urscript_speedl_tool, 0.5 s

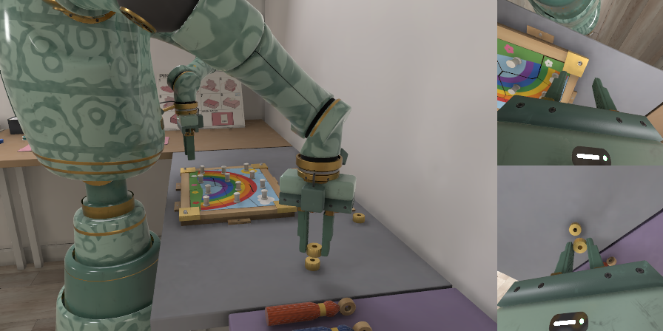R 105 303 542, -1 100 -1, 94 0 -35, 25. L -179 285 1067, 2 100 2, -30 -1 95, 50. Base. Camera 357, 0 29 96, 100 1 0

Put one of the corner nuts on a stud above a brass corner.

speedl(in_tool([0.171, -0.203, -0.023, 0.00, 0.01, -0.51]), a=5) # right
rq_move(255) # right
speedl(in_tool([-0.117, 0.129, -0.016, -0.02, 0.03, -1.41]), a=5) # left
rq_move(140) # left
set_base([0.000, 0.000, 0.000])
